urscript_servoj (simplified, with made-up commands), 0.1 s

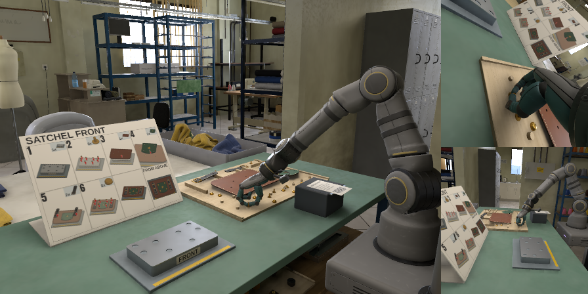R joints 27 21 33 120 56 16 -89, 491 101 10, 5 4 -100, 77 63 7, 0, tips 14 31 90, 16 45 92, 6 37 58. Torso joints 496. Base. Camera -163 855 450, 70 -68 -24, -70 -72 -1
servoj([0.4757, 0.3613, 0.5695, 2.0899, 0.9706, 0.2833, -1.5600])
rq_move(255)
set_thumb([0.014, 0.031, 0.090])
set_index([0.016, 0.045, 0.092])
set_middle([0.006, 0.037, 0.058])
set_torso([0.496])
set_base([0.000, 0.000, 0.0000])

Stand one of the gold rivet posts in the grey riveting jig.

servoj([0.4670, 0.3476, 0.5601, 2.0888, 0.9596, 0.2945, -1.5402])
rq_move(253)
set_thumb([0.015, 0.034, 0.089])
set_index([0.016, 0.043, 0.091])
set_middle([0.006, 0.037, 0.057])
